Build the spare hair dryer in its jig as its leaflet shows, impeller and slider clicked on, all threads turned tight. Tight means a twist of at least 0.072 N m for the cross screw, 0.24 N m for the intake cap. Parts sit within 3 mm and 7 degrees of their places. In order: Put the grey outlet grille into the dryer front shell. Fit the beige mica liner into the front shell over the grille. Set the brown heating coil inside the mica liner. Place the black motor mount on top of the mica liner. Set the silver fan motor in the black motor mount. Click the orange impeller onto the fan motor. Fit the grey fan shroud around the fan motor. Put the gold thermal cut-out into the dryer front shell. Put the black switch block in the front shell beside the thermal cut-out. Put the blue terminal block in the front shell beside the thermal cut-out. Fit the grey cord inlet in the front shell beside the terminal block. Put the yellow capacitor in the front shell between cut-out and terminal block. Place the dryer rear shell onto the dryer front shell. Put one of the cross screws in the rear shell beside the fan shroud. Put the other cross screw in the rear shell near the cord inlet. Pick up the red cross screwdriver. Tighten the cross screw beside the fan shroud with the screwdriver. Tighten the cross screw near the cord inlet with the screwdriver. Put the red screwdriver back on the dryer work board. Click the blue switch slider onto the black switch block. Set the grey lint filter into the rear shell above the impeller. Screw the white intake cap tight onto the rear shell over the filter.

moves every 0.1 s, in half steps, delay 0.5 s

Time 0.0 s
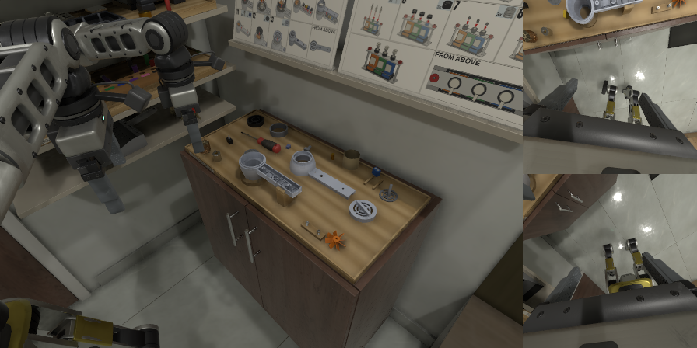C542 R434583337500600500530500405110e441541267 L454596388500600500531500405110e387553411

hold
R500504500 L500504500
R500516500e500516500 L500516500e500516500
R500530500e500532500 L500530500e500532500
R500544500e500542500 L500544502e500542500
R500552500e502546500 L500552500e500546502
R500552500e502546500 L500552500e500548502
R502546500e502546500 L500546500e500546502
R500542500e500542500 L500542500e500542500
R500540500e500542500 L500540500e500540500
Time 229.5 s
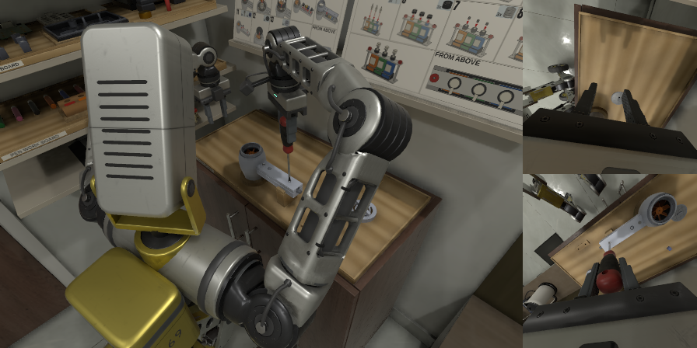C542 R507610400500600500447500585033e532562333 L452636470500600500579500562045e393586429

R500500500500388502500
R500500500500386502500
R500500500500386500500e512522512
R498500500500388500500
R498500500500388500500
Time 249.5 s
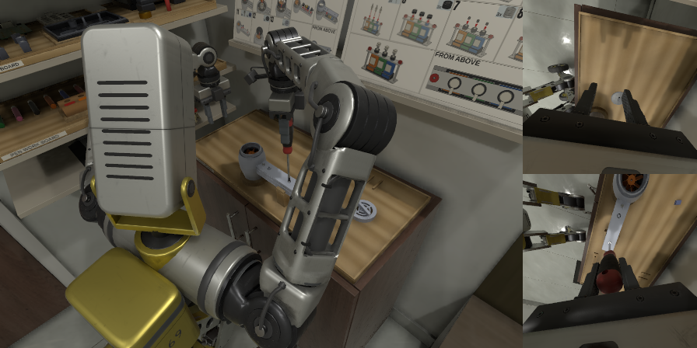C542 R507610401501600500516500599033e525557331 L452636470500600500579500562045e393586429

R500500500500388500500
R500500500500388502500e520522510
R500500500500386502500
R500500500500386500500
R500500500500388500500
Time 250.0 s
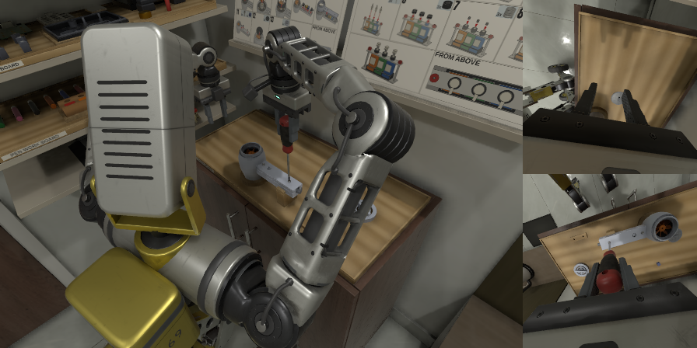C542 R507610400500600500424500565033e533564334 L452636470500600500579500562045e393586429

R500500500500388502500
R500500500500388502500e512520512
R500500500500386500500
R500500498502386500500
R500500498500388500500e508518510
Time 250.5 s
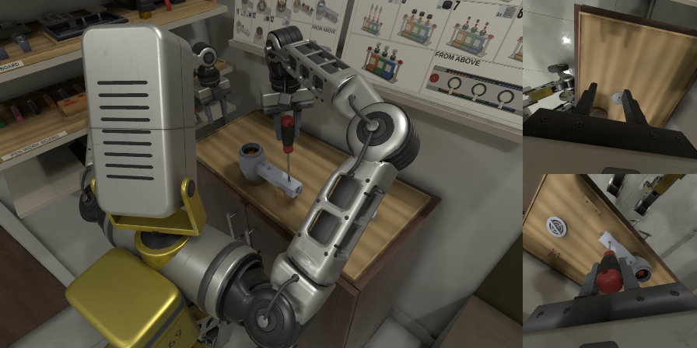C542 R507610400500600500406500466033e538570337 L452636470500600500579500562045e393587429

R500500500500388500500e500504504
R498500500500386500500e496500502
R498500500500386500500e496498500
R500500500500388500500e496494500
R500498500500388500500e498496500
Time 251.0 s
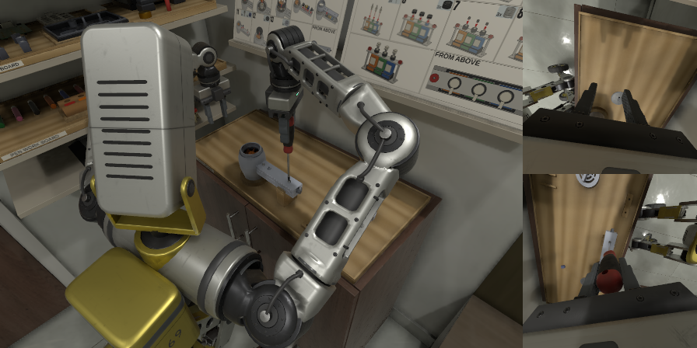C542 R507610400499600500482500402033e541576340 L452636470500600500579500562045e393586429

R500500500500394500500e500500500
R500506500500432500500e500498498
R500512500
R500510500
hold
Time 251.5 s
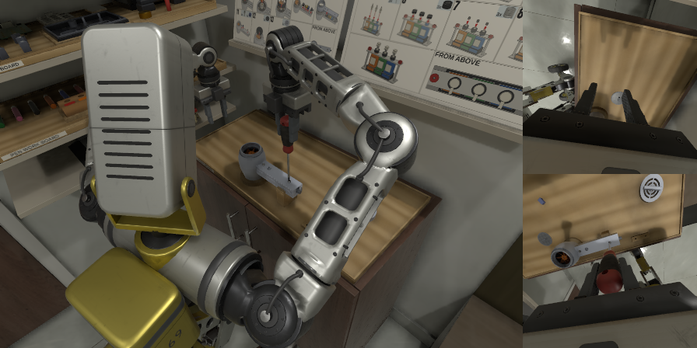C542 R507610400500600499576500435033e541575340 L452636470500600500579500562045e393586429

hold
R500508502500542500500e496490492
R500508502500586500500e492482488
R500508502500604500500e490480488
R500508502500604500500e490480488
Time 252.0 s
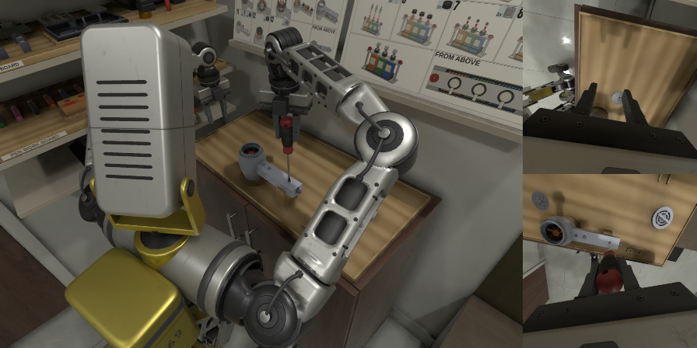C542 R507611400500600499592499460033e541575340 L452636470500600500579500562045e393586429

R500508500500606500500e490480488
R500508500500606500500e490480486
R500508502500606500500e486480486
R498508502500606500500e484480488
R498508502500606500500e484480488
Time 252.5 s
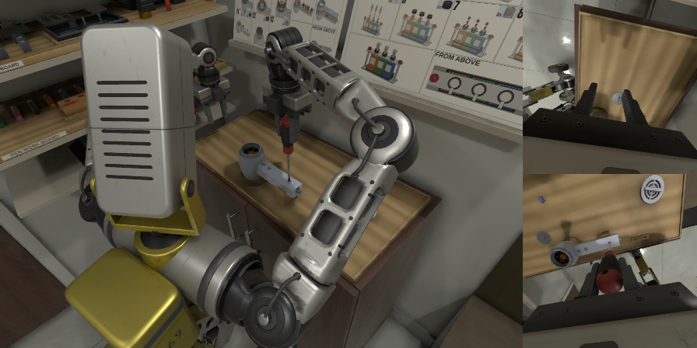C542 R507611400500600499547499412033e538571338 L452636470500600500579500562045e393586429

R500508502500604500500e482478488
R500508502500604502500e480478486
R500508502500598500500
R498508502500564500500
hold
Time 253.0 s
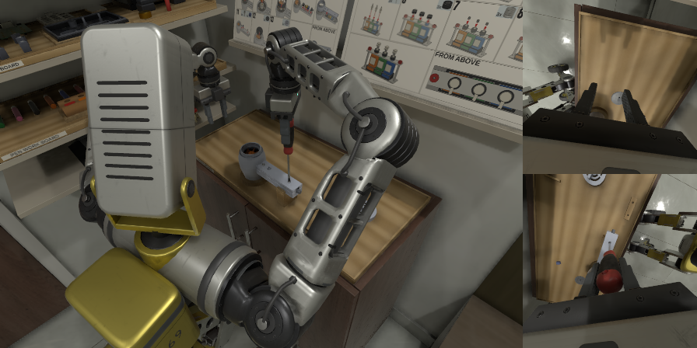C542 R507611400500600500455500411033e534565334 L452636470500600500579500562045e393586429

hold
hold
R500508502500536502500
R500508502500568500500
R498508502500582500500
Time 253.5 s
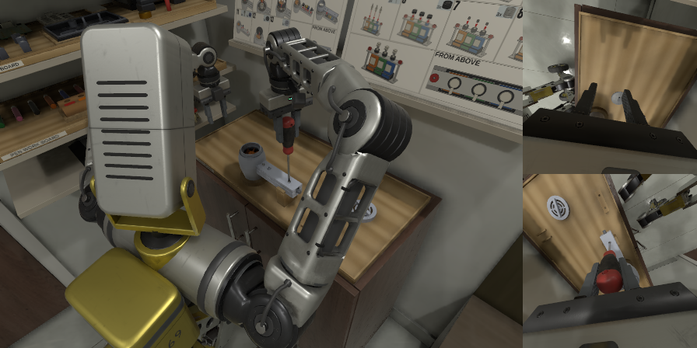C542 R507611400500600500410500457033e530561332 L452636470500600500579500562045e393586429

R498508500502582500500
R500508500502584500500
R500508502500578500500e490494496
R500508502500550500500
R500508502
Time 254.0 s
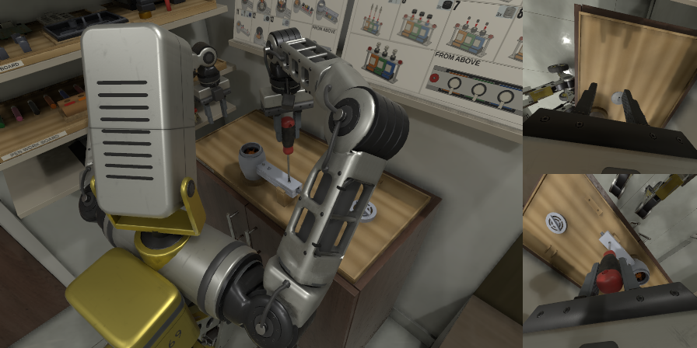C542 R507611400500600500400500494033e527559331 L452636470500600500579500562045e393586429

hold
hold
R500508502500536500500e508504502
R500508502500568500500e510506504
R500508502500582502500e502502500
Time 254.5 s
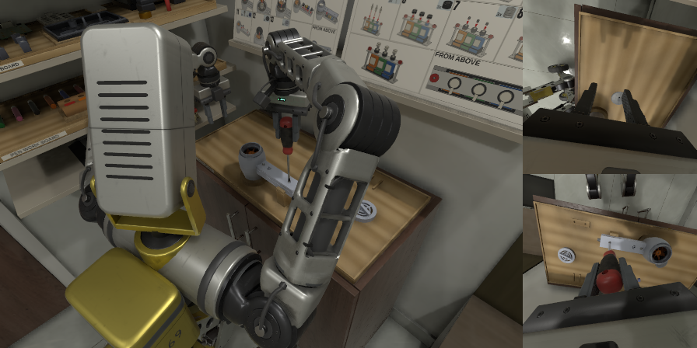C542 R507611400500600500410500544033e525557330 L452636470500600500579500562045e393586429

R500508502500582502500e500500500
R500508502500582500500e500500500
R498508502500578500500e506504502
R500508502500552500500e508506502
hold
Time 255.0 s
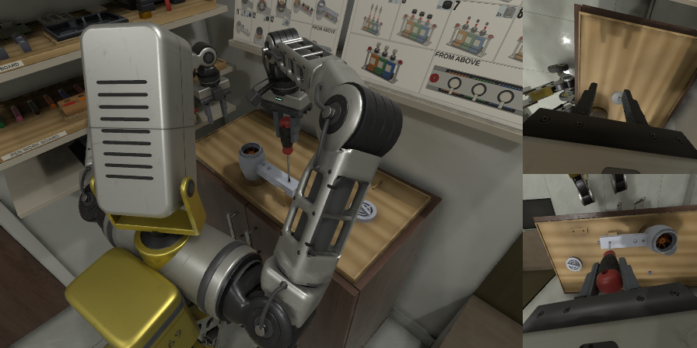C542 R507611400500600500433500575033e525557330 L452636470500600500579500562045e393586429

hold
hold
R500508502500536500500
R500508500500572500500e496498498
R500508500500586500500e502500500
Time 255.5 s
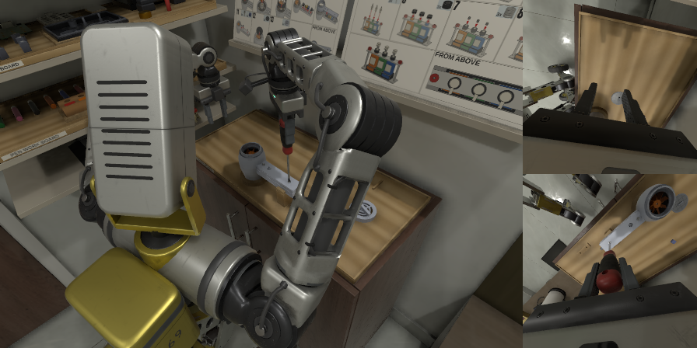C542 R507611400501600500478500598033e526558331 L452636470500600500579500562045e393586429

R500508502500580500500e504502500
R500508502500552500500e502502502
R500508502500524500500
hold
hold
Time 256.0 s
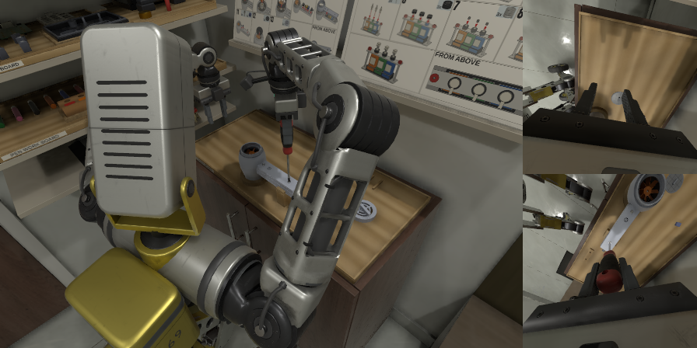C542 R507611400501600500517500599033e525557331 L452636470500600500579500562045e393586429

R500504502500492500500
R500500502500482500500
R500494500500484502500
R500488500502492502500
R500484500502494500500
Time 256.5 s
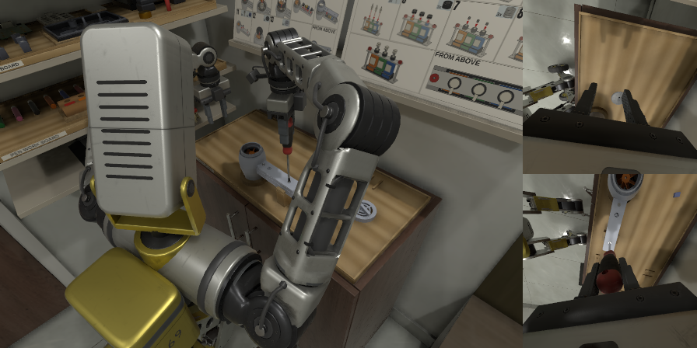C542 R507611400501600500538500592033e525557331 L452636470500600500579500562045e393586429

R500482500500494500500
R500482504502488500500
R500482510506478500500
R498488520514458500500
R496492530522438500500
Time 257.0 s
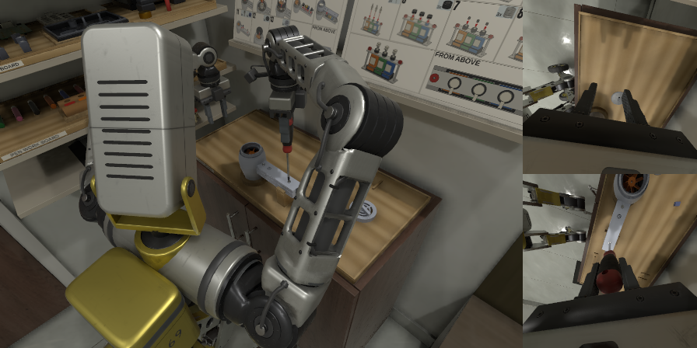C542 R507609400501600500528500596033e526558331 L452636470500600500579500562045e393586429

R494494536524426502500
R492494538526420502500
R492494538528420500500
R492492538530420494500
R492492538534420492500e528524502
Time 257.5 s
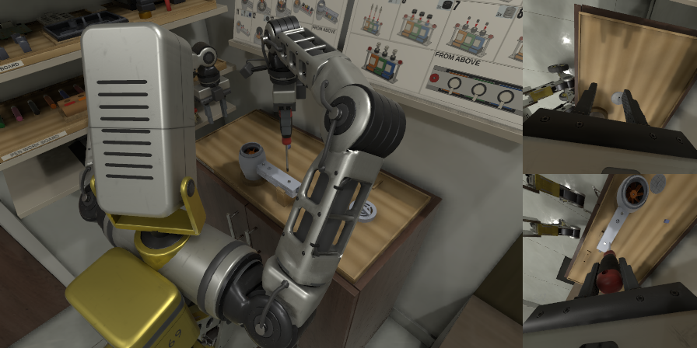C542 R506605404499600510497490599033e528559331 L452636470500600500579500562045e393586429

R492494538536420492500e532526500
R492498534536428492500
R492502530534436490500
R494512530532442486500
R494520528532444480500
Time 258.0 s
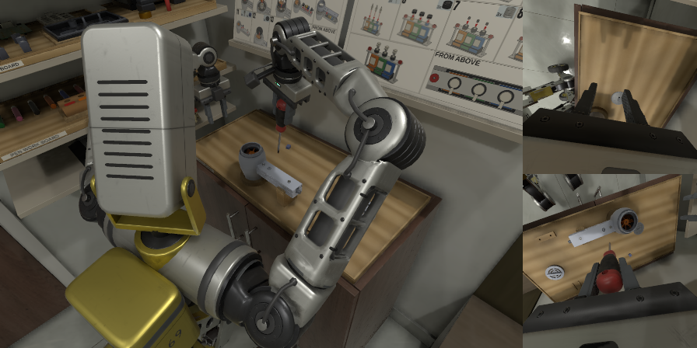C542 R504603415487594530431469566033e537566332 L452636470500600500579500562045e393587429

R496528528534446478500
R494534528536446478500 L504498498500500498500
R496536528532450476500 L524490484496502488500
R496534524530454474500 L548480467492504476500
R496530522528458472500 L569470453488504466500
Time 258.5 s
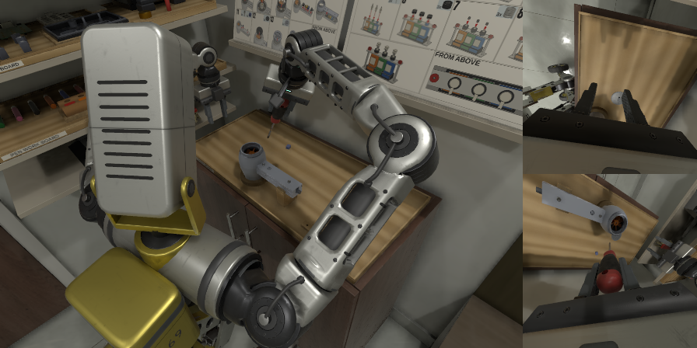C542 R502606423475585546405469504033e545574333 L452636470500600500579500562045e393586429

R498528522528462474500 L583462445484504460500
R498526522530466478500 L589460441482502458500e500504502
R496526520532466482500 L589460439480500458500e502504502
R496520518530470486500 L589456439480498458500e504506504
R496516516524478492500 L583458443480498460500e506510506
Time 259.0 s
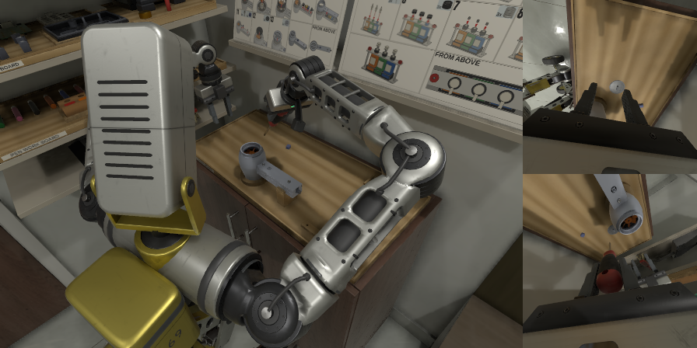C542 R501615430470576557410498456033e551583335 L461632464516599495579491560045e392587429

R496510510518486496500 L567466453482498468500
R498508506512490498500 L550476467488498476500
R500504504506494498500 L526486482494498486500
R500502502504496500500
L500500500
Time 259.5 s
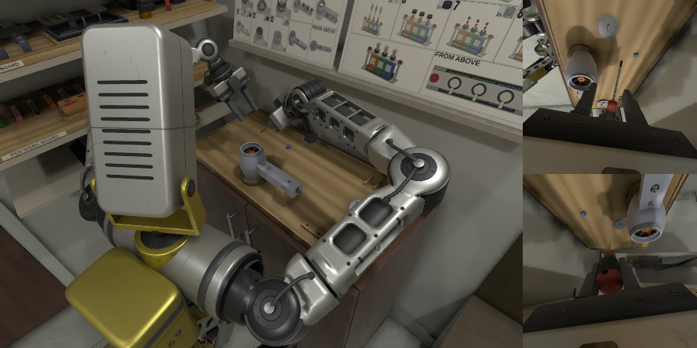C542 R500621436464565567427525436033e555592336 L485621448551584478572473563045e393589430

R500502500
hold
hold
hold
L510516496
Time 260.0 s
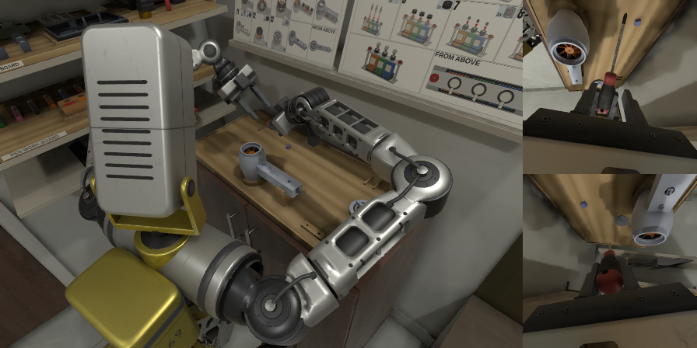C542 R500622437461561569432531434033e556595336 L491617444560576474568469566045e393590430

L522534492500500502500
L528542490
L526536490
L520526492
L514518494
L508510496
